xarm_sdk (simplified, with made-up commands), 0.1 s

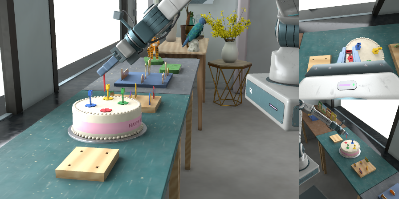R 647 9 209, 71 -17 -68, -24 -97 0, 18. Camera 596 1168 429, -7 -96 -26, -100 7 0
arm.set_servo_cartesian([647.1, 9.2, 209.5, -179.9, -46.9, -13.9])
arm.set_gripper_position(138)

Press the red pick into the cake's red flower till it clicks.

arm.set_servo_cartesian([647.3, 10.1, 209.1, -180.0, -47.0, -13.8])
arm.set_gripper_position(2)
